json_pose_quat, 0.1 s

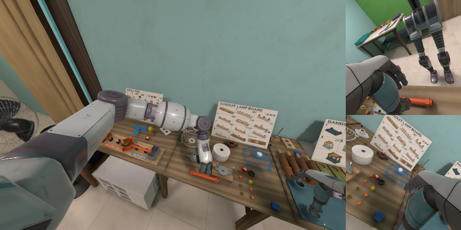R 494 -430 991, -7 -1 -100, 100 0 -7, 119, tips 21 -14 152, 30 130 154, 6 130 154. L 519 -1 919, 1 -1 -100, 85 53 0, 33, tips 22 -31 153, 33 -85 154, 9 -85 154. Base. Camera 125 30 1553, 76 27 -60, 34 -94 0
{"right": {"position": [0.494, -0.430, 0.991], "rotation": [0.024, -0.708, -0.706, 0.028], "gripper": 0.119, "thumb": [0.021, -0.014, 0.152], "index": [0.030, 0.130, 0.154], "middle": [0.006, 0.130, 0.154]}, "left": {"position": [0.519, -0.001, 0.919], "rotation": [0.006, 0.484, 0.875, -0.003], "gripper": 0.033, "thumb": [0.022, -0.031, 0.153], "index": [0.033, -0.085, 0.154], "middle": [0.009, -0.085, 0.154]}, "base": [0.000, 0.000, 0.000]}

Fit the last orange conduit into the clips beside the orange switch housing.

{"right": {"position": [0.494, -0.430, 0.990], "rotation": [0.024, -0.707, -0.706, 0.028], "middle": [0.006, 0.130, 0.155]}, "left": {"position": [0.519, -0.019, 0.912], "rotation": [0.002, 0.553, 0.833, -0.001], "gripper": 0.034, "index": [0.034, -0.084, 0.154]}}
